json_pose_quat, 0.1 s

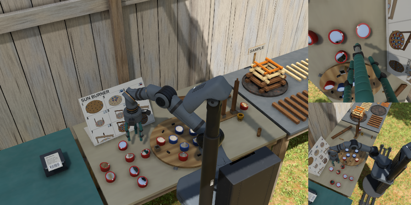R 623 168 82, -1 0 -100, 87 49 -1, 64. Base. Camera -670 672 1409, 71 -35 -62, -47 -88 -4
{"arm": {"position": [0.623, 0.168, 0.082], "rotation": [0.005, -0.506, -0.863, 0.004], "gripper": 0.064}, "base": [0.000, 0.000, 0.000]}

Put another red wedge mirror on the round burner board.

{"arm": {"position": [0.643, 0.211, 0.077], "rotation": [0.002, -0.530, -0.848, 0.001]}}
